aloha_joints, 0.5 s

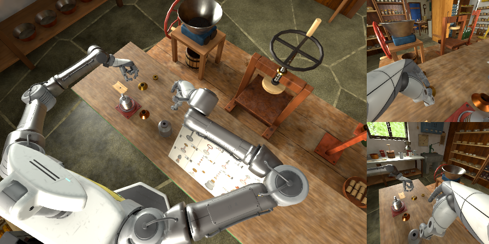R joints 82 68 -74 130 73 -41 75, 562 -50 343, -21 45 -87, 91 43 0, 42, tips 12 11 131, 16 91 132, 7 47 80, -11 43 71. L joints 41 51 -34 80 93 -60 -1, 699 285 100, -25 -43 -87, -88 47 2, 0, tips 18 -40 122, 19 -62 124, 7 -47 80, -11 -43 71. Torso joints 762. Base. Camera 155 -298 1155, 37 18 -91, 44 -90 0
[0.714, 0.890, -0.594, 1.403, 1.628, -1.042, -0.014, 0.00, 0.018, -0.040, 0.122, 0.019, -0.062, 0.124, 0.007, -0.047, 0.080, -0.011, -0.043, 0.071, 1.432, 1.193, -1.300, 2.274, 1.280, -0.719, 1.309, 0.41, 0.012, 0.011, 0.131, 0.016, 0.091, 0.132, 0.007, 0.047, 0.080, -0.011, 0.043, 0.071, 0.762, 0.000, 0.000, 0.000]

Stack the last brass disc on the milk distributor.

[0.839, 0.740, -0.596, 1.038, 1.667, -1.114, -0.262, 0.27, 0.014, -0.019, 0.123, 0.016, -0.083, 0.125, 0.007, -0.047, 0.080, -0.011, -0.044, 0.072, 1.432, 1.193, -1.300, 2.276, 1.278, -0.720, 1.311, 0.41, 0.012, 0.011, 0.131, 0.017, 0.090, 0.132, 0.007, 0.047, 0.079, -0.011, 0.043, 0.071, 0.762, 0.000, 0.000, -0.001]
